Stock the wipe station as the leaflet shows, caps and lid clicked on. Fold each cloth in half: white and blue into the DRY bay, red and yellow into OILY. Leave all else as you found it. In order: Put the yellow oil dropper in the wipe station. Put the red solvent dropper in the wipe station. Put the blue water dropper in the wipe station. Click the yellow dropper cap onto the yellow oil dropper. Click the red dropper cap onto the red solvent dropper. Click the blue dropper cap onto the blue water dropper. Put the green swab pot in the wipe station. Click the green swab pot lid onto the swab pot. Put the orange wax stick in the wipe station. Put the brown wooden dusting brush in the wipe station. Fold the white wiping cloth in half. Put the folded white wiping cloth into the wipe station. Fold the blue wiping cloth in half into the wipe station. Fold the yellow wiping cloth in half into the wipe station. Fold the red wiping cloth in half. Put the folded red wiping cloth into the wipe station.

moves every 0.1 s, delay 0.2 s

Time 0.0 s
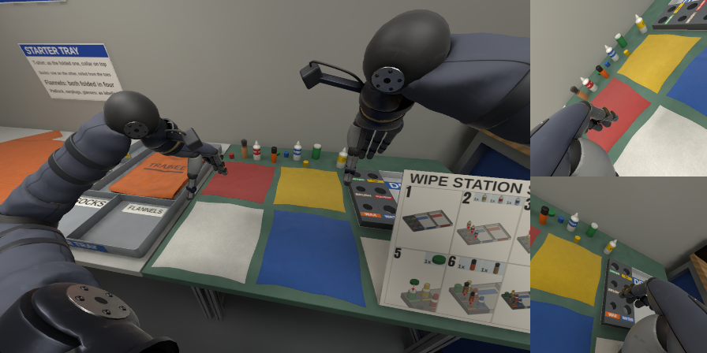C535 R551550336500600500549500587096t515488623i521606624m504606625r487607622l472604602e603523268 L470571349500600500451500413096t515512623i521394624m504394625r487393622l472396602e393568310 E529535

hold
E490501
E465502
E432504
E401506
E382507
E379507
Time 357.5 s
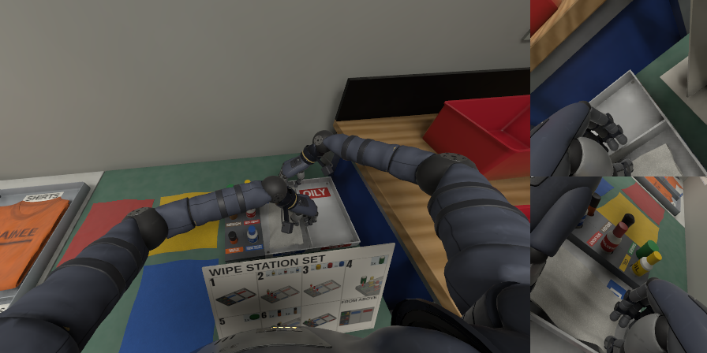C550 R533648367508600501401508487023t515528625i521566626m504566626r488567622l472568610e600573315 L538648327500600500401500486025t515473624i521433625m504433626r488433621l472431610e440597298 E492550

R498467500m500509500 L498467499l501493500
R496462500 L496462500l500495500
R489459500i500501500 L489460498
R481460499499500501500 L481460496
R471465499499500502500e489485509 L473465495e475482503
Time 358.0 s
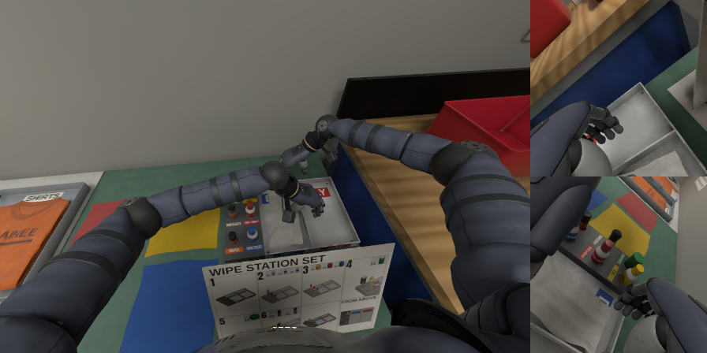C550 R531631367508600502401508487057t515511625i521582626m504583626r488584622l472585609e602564316 L537631327500600501401500486056t515489624i521418625m504418626r488417621l473415610e436590302 E492550

R466471499499500503500e484488510 L467471495
R465475500500500503500e482492510 L466476495
R468479500500500503500e483492509 L469479495
R473482500 L473482495
R477484500500500502500 L477484495
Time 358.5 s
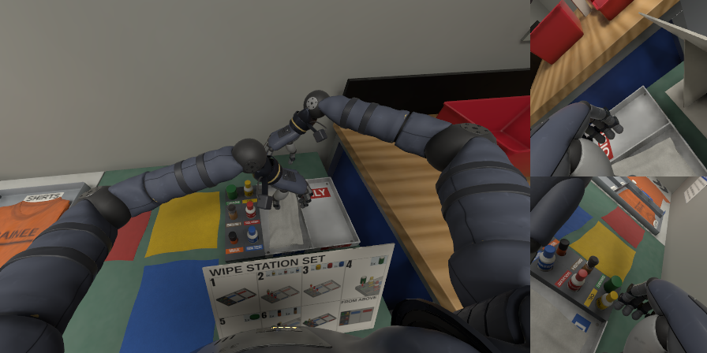C550 R515614367504600501401504487058t515510625i521583626m504583626r488584622l472585609e594558321 L521615325500600501401500486057t515489624i521418625m504417626r488417621l472414610e421582301 E492550

R480487499500500502500 L481487496
R483489499500500502500 L484490497
R488491500 L487492498
R491494500500500501500 L491494499
L496497499
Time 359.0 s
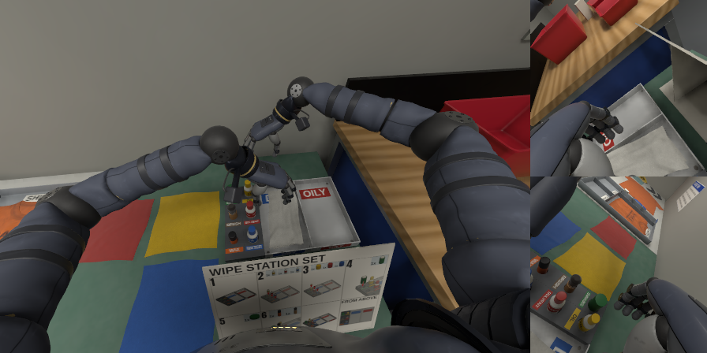C550 R503606367501600500401501487058t515510625i521583626m504583626r488584622l472585609e588555324 L509607322500600501401500486057t515489624i521418625m504417626r488417621l472414610e412579298 E492550

hold
R501500500
hold
hold
B500500507
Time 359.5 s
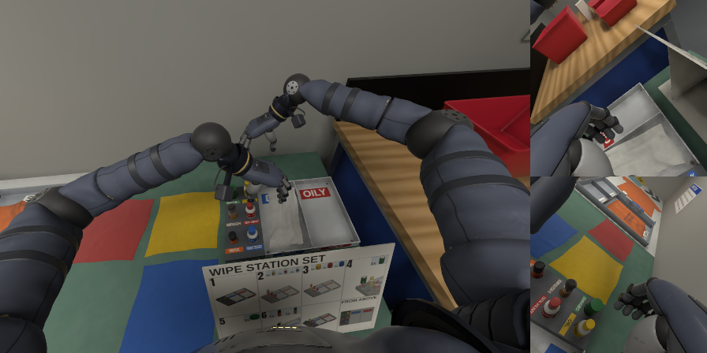C550 R502605367500600500401500487058t515510625i521583626m504583626r488584622l472585609e587555324 L508605322500600500401500486057t515489624i521418625m504417626r488417621l472414610e410578298 E492550

B500500521
R498500500 L499500500 B500500536
L497500500 B500500548
R496500499 B500500558
B500500566
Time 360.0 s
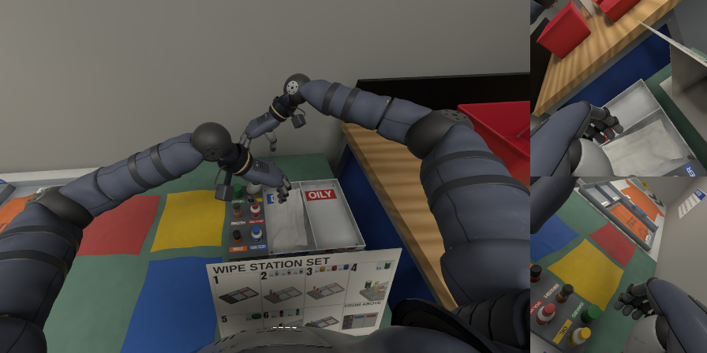C550 R501605367500600500401500487058t515510625i521583626m504583626r488584622l472585609e584555326 L507606322500600500401500486057t515489624i521418625m504417626r488417621l472414610e408578296 E492550

B500500571
B500500572
B500500570
B500500566
B500500559
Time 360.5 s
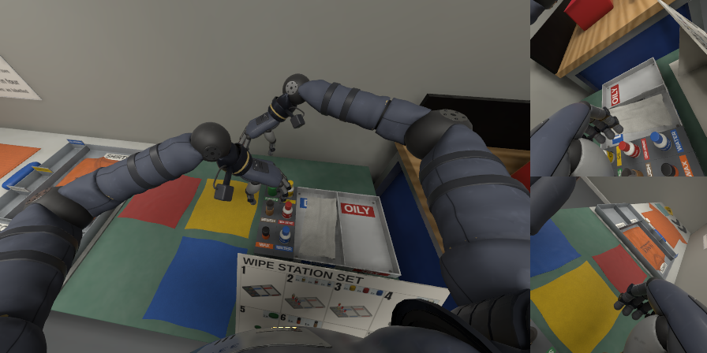C550 R501605367500600500401500487058t515510625i521583626m504583626r488584622l472585609e584555326 L507606322500600500401500486057t515489624i521418625m504417626r488417621l472414610e408578295 E492550

B500500548
B500500535
B500500522
R503500500
L502500500
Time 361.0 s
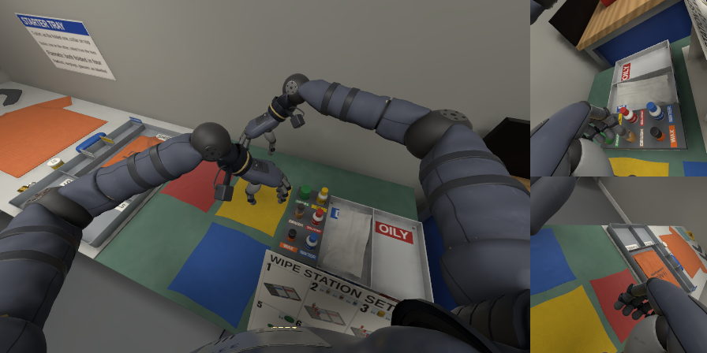C550 R501605367500600500401500487058t515510625i521583626m504583626r488584622l472585609e586555325 L508605322500600500401500486057t515489624i521418625m504417626r488417621l472414610e410579297 E492550

R502500500
hold
hold
R499500499 L499500499
R498503496500501500500 L496503496500501500500
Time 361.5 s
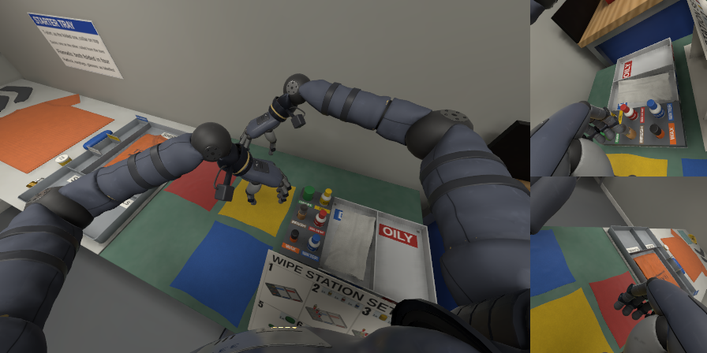C550 R501605367500600500401500487058t515510625i521583626m504583626r488584622l472585609e587555324 L507606322500600500401500486057t515489624i521418625m504417626r488417621l472414610e410579298 E492550

R497506491500503500500 L492506492500503500500
R495509486500505500500 L488509487500505500500
R493511483500506500500 L484511483500507500500
R491514478500508501500 L479514480500508500500
R490517475500509501500 L475517477500509499500
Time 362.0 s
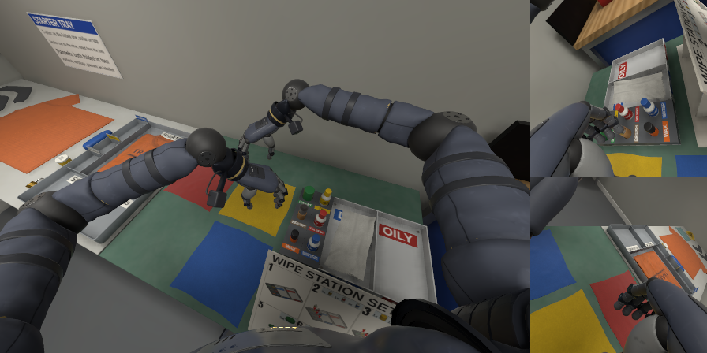C550 R500609362500600500400500492058t515510625i521583626m504583626r488584622l472585609e589556323 L503609318500600500400500492057t515489624i521418625m504417626r488417621l472414610e405581294 E492550

R489520472500510500500 L473520474499510499500
R488521470500511500500e503497499 L471521472499511500500
R488521469500511501500 L470521471500511500500
R488520469500511501500 L471521471500511500500
R488521469500511500500 L471521472499511500500
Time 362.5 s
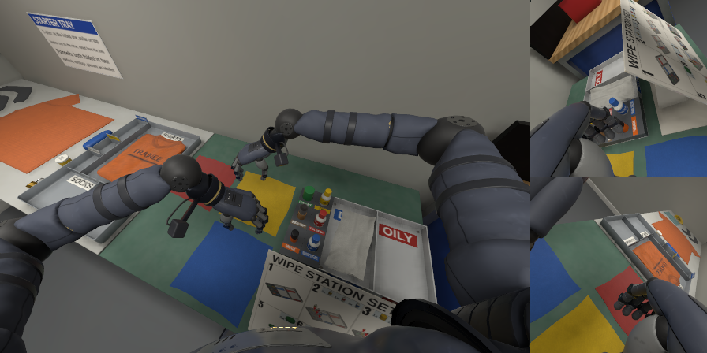C550 R494619348500600500401499511058t515510625i521583626m504583626r488584622l472585609e592557322 L489619304501600500401501511057t515489624i521418625m504417626r488417621l472414610e391584278 E492550

R488521469500511500500 L471521472499511500500
R488522470500511501500 L471521472500511500500
R488523471500511501500 L472522473500511500500
R489526474500512500500 L474526475499512500500
R490530477500511500500 L478531478499511500500
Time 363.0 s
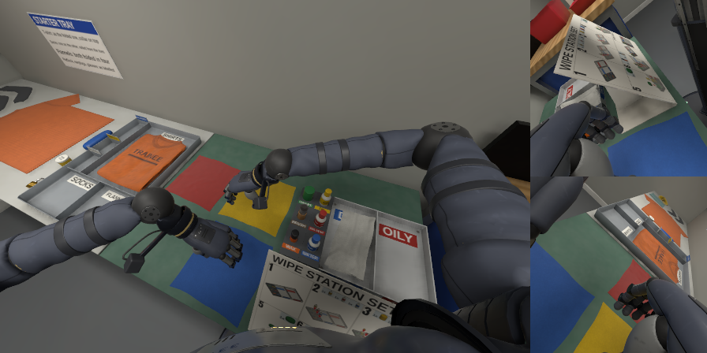C550 R487631331499600501405499531058t515510625i521583626m504583626r488584622l472585609e589566322 L473631289502600500405502531057t515489624i521418625m504417626r488417621l472414610e380583261 E492550

R493534482500507501500 L483535484500507500500
R495538487e492528493 L489538489
R498538493 L494537494
R499534498 L498534498
R500530500 L500529500e505508502
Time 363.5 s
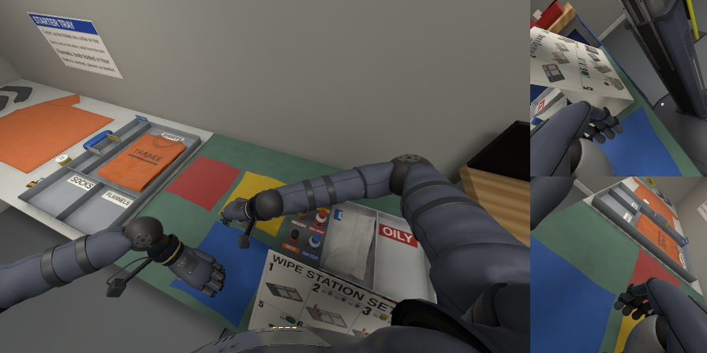C550 R483649321498600501410498543058t515510625i521583626m504583626r488584622l472585609e583582319 L463649279502600499410502544057t515489624i521418625m504417626r488417621l472414610e378586252 E492550

R501526500 L500525500
R500521500 L500520500
R500516500 L500517500
R500511499 L500512500
R500508500 L500508500
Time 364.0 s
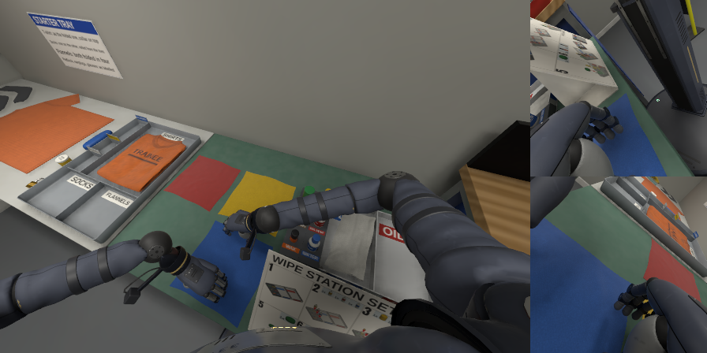C550 R483664320498600501410498543058t515510625i521583626m504583626r488584622l472585609e582590316 L463664279502600499410502544057t515489624i521418625m504417626r488417621l472414610e380590252 E492550

R500504500
hold
hold
R501501500 L500500500
R500503500 L500502500
R500505500
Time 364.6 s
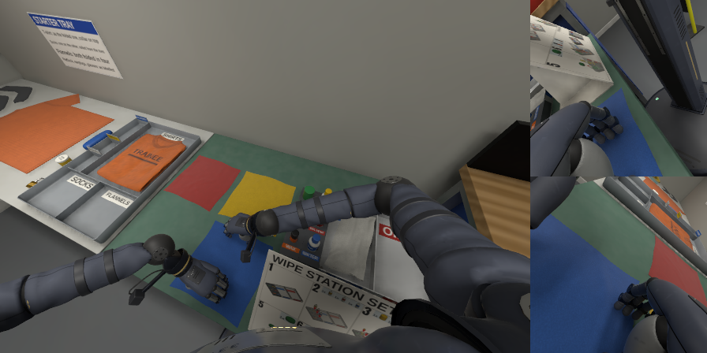C550 R483667320498600501410498543058t515510625i521583626m504583626r488584622l472585609e582592315 L463667279502600499410502544057t515489624i521418625m504417626r488417621l472414610e381591252 E492550

R501506500 L500502499
Rt501501500 L500503500
Rt501502500 L500503500499500500500
Rm500500499
Rt502502500
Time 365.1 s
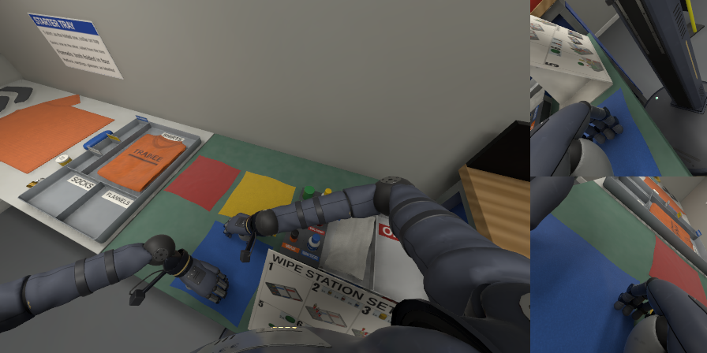C549 R482667321498600501410498543058t514510624i521583626m504583626r488584622l472585609e581592315 L463667279502600500410502544057t515490624i521418625m504418626r488417621l472414610e381592253 E492550

R501505500 Lm500499500
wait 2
Rt501510501i500492500m500492501r500492500l500490500 Lt501490500i500508500m500509500r500508500l500507500
Rt501513501i500488500m500488501r500488500l500487500 Lt501487500i500512500m500512500r500512500l500511500
Rt501513500m500488500r500488500l500487500 Li500512500m500512500r500512500
Rt501500500i500487500m500487500r500488500l500488500 Lt500501500i500512500m500513500r500512500l500509499
Rt501499499i500493499m500488499r500489500l500495500 Lt500498500i500503500m500503500r500505500l500507500
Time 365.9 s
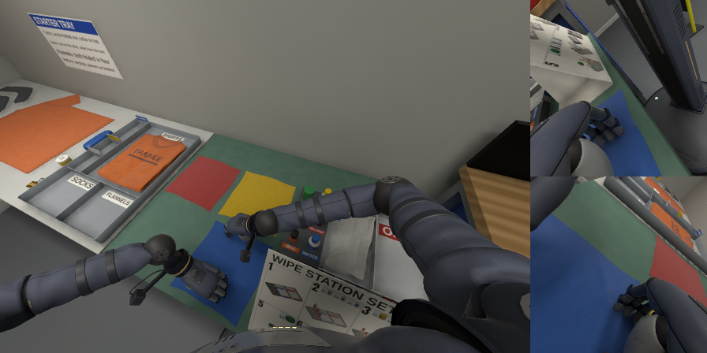C549 R482667321499600501410498543049t514511625i521574626m504577626r488575622l472575609e581592316 L463667279501600500410501544048t515488625i521426626m504424626r488426621l472423610e381591253 E492550

Ri500493500m500494500r500495500l500495500 Lt501492499i500503499m500500499r500504500l500507500
Rt501502500i500498500m500499500r500494500l501496500 Lt501484498i500505498m500501498r500502500
Rt501509500i500496499m500500499r500496500l500495500 Lt501482498i499506498m500502499
Rt501515499i499494498m500498499r500495500l500495500 Ll500501500
R502506500t502518498i499492498m500496499 L502503499t501485498i500503500m500502500r500502500l500502500
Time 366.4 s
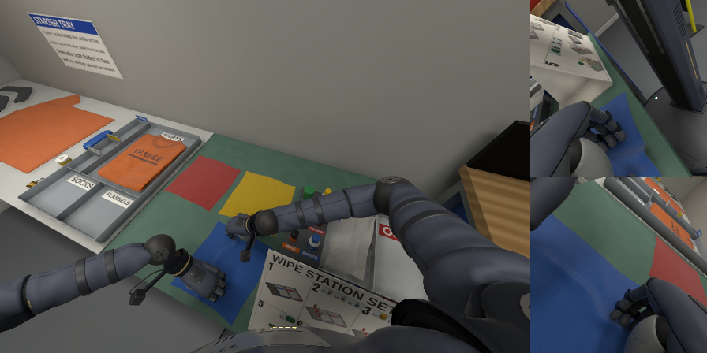C550 R482667321498600501410498543040t514509624i521565626m504565625r488563622l472565609e581592315 L463667279501600500410501543038t515486624i521434624m504431624r488434621l472432609e381591252 E492550

Rr500498500 Lt501487498i500503500m500503500r500503500l500503500
R500505502t502517498i500496499m500497499r500498500l500498500 Li500504500m500503500l500503500
R498504502t502517499i500497500m500497500r500497500l500498500 L500503500t501491499i500504500m500503500r500503500l500503500
R498504502i500497500l500497500 Lt501493499i500504500m500504500r500503500l500504500
Rt502516498i500497500m500498500r500497500 L499504500t501493499r500503500
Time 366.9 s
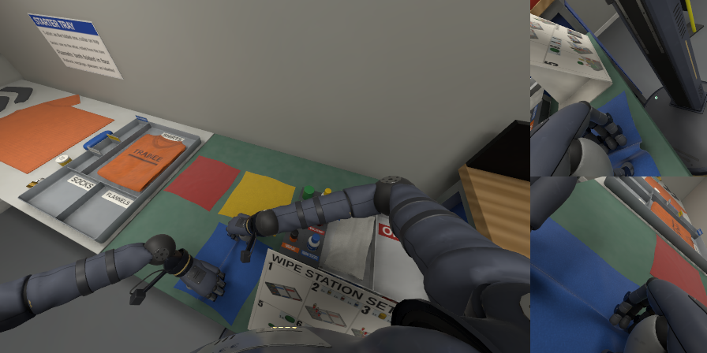C549 R483667320499600500410499543029t514515624i520557623m504561624r488558622l472560609e581592316 L463667279501600499410501544020t515472623i521439624m504435624r488438621l472435609e381592253 E492550

Rt502517498i500496500m500497500r500496500l501496500 Lt501493499i500505499m500504500r500504500l500504500
R498504502t502517498i500496500m500496500 Lt500495499i500504499m500503500r500504500l500503500
Rt501516498r500497500l500497500 Li500504500m500503500l500503500
Rt501516497i500496499m500496499r500497500l500497500 Lt500497500i500504500m500504500r500503500l501503500
Rt501513498m500497500r500496500l500496500 Lt500498500
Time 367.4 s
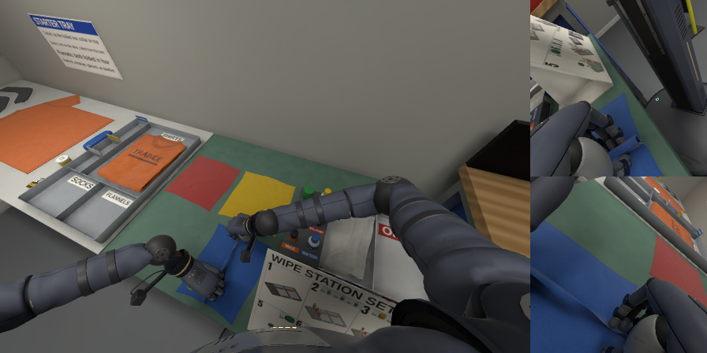C549 R483667320499600500410499543017t515522624i520552624m504556624r488553622l473555609e580592316 L463667279502600499410503544008t516464622i521443624m504440624r488443622l472441610e381592253 E492550

Rt501508499i500499500 L496504502t500499500i500504499m500503500r500503500l500503500
Rt501505500i500500501r500497500l500497500 Lt500501501m500502500r500503500l500503500
R499505501t500504500m500499501r500497500l500497500 Lt500503501i500503500
R499505501 Lt500504501i500502500r500502500
Rt500504500i500499501m500498501 Lt499504501r500502500l500502500
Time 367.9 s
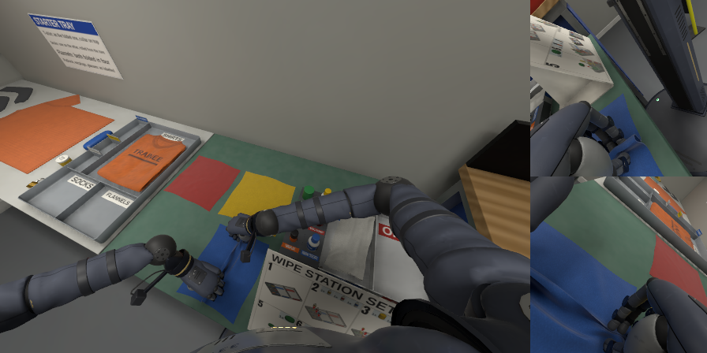C549 R482667321498600501410498543010t515526624i520549624m504553624r487549622l472551609e581592315 L463667279503600499410503543004t516463622i521443624m504443624r488447622l472445610e381592253 E492550

Lm500500501
Lt500503501i500502500
Ri500498500m500498500
Lt500502501
R500505501t501509499i500497499m500497499 L496504502t500498500i500504499m500501500r500501500l500501500
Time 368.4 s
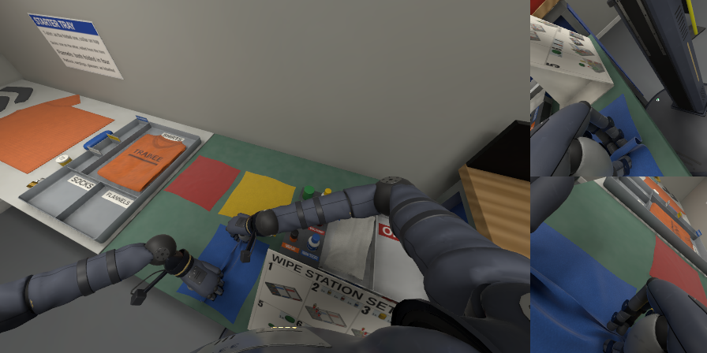C549 R482667321498600501410498543009t514526625i521549625m504551626r487547622l472549609e581592315 L464667279503600499410503543008t515467623i521444625m504444625r488449622l472447610e381592253 E492550

R500504501t501514497i500495498m500496498 L496503502t500493498i500506498m500502499
Rt502518496i500493497m500495498 Lt501489497i500509497m500504498
R499503502 Lr500501500
L496502501m500503499
Rt501514496i499495498m501498499 Lr500502500l500501500
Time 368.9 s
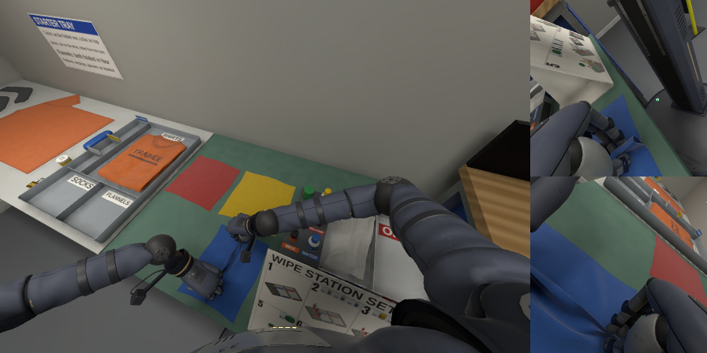C549 R483667320498600500410498543001t515530624i521544623m504547624r487547622l472549609e581592315 L463667279502600499410503543001t515462622i521445625m504446624r488449622l472448610e381592253 E492550

R499502501 L497502501i499507498
Lt501493498
Rt501515496m500497499
Li500507498m501504499
Ll500501500
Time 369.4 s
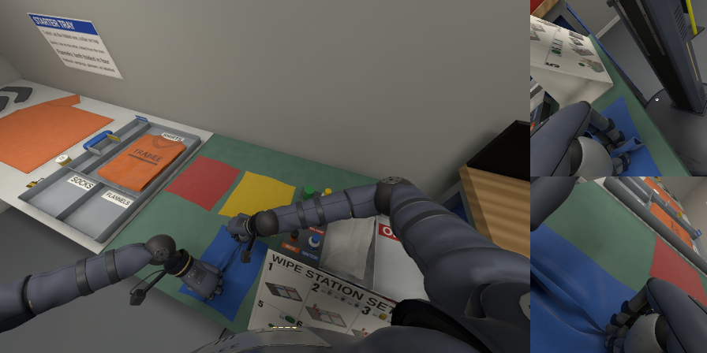C550 R483667320498600501410498543000t515530624i521545624m504546624r487547622l472549609e581592315 L463667279502600499410503544001t515462623i521447626m504447625r488451622l472449610e381592252 E492550

Lt501492498i500508498r500502499
Rm500497499 Li499508497
Lt501491497m500504499l501501500
Lt501490497i499508497
Rt501516496
hold
R499501501 L498501501i500509497m500504498
R499499501 L498499501
R499496501 L498496501
R500493501t501516495 L499493501r500501500
R500490500 L500491500t501489497
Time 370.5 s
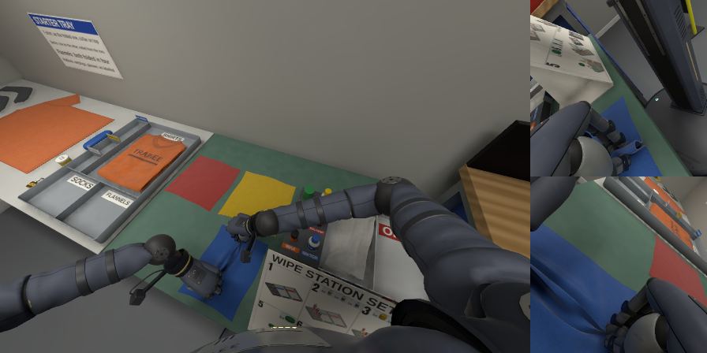C550 R483667320498600501410498543000t515531625i522546624m504546625r487547622l472549609e582592315 L463666279502600499410502544000t516463624i522448626m504448625r488452621l473451610e381591252 E492550

R501489500 L500489499
R501489500 L500489499
R500489500 L500489500m500504499
R499490501 L500490500
R500491501 L500491500
